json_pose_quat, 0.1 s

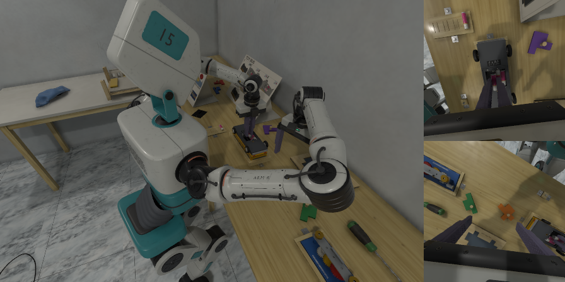R 400 -299 934, 0 0 -100, 0 100 0, 128. L 463 -17 859, 0 0 -100, 95 -33 0, 13. Base. Camera -156 -571 1506, 44 62 -65, 79 -61 -5
{"right": {"position": [0.400, -0.299, 0.934], "rotation": [0.000, 0.000, 1.000, 0.000], "gripper": 0.128}, "left": {"position": [0.463, -0.017, 0.859], "rotation": [0.002, -0.814, -0.581, 0.001], "gripper": 0.013}, "base": [0.000, 0.000, 0.000]}

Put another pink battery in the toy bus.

{"right": {"position": [0.399, -0.299, 0.934]}, "left": {"position": [0.462, -0.017, 0.848], "rotation": [-0.003, -0.814, -0.581, 0.000], "gripper": 0.023}}
